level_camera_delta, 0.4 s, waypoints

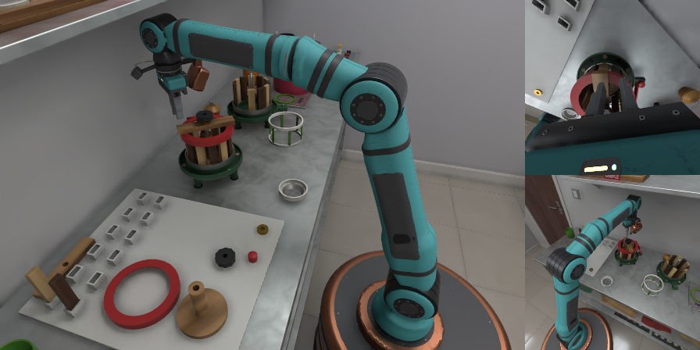R -262 456 875, 0 100 0, -52 0 85, 25. Base. Camera 1499, -1 62 78, 100 2 0

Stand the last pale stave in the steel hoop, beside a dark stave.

R436511355500473501500 B500500500
